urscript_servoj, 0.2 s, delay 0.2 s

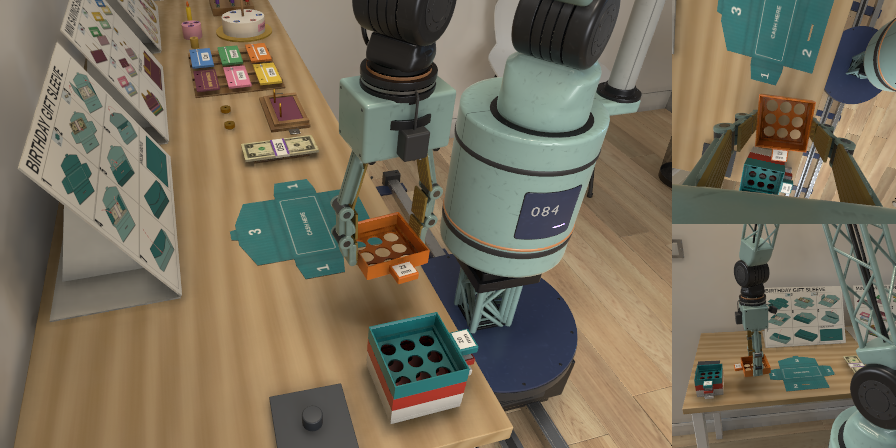R joints 55 23 136 -1 20 -62, 318 -414 864, -1 0 -100, -14 99 0, 95. Torso joints 22. Camera 903 -633 1387, -76 19 -62, 24 97 1
servoj([0.9586, 0.4091, 2.3796, -0.0214, 0.3532, -1.0806])
rq_move(117)
set_torso([0.022])

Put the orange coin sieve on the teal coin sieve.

servoj([0.8641, 0.4238, 2.2751, -0.0012, 0.4442, -1.5837])
rq_move(130)
